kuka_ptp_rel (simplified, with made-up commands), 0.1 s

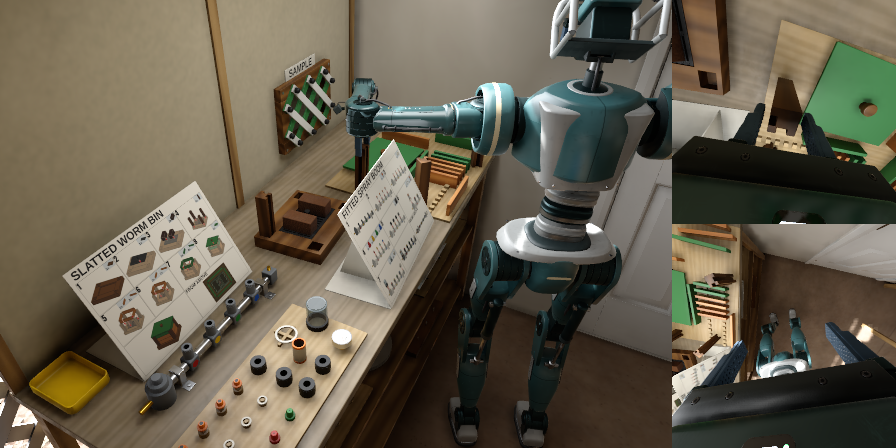R joints 143 25 -112 88 -43 97 -124, 404 -103 1332, 0 0 -100, 0 -100 0, 110. L joints 83 96 -91 99 -90 83 70, 335 544 1016, 0 0 -100, 92 -39 0, 52. Torso joints 486. Base. Camera -1196 510 1835, 80 7 -59, 7 -100 -1

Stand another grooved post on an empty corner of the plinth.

R: PTP_REL {A1 0.04, A2 0.03, A3 0.01, A4 0.06, A5 0.01, A6 -0.01, A7 0.03}
L: PTP_REL {A1 -0.65, A2 -0.14, A3 -0.59, A4 -0.10, A5 -0.12, A6 -1.25, A7 0.04}
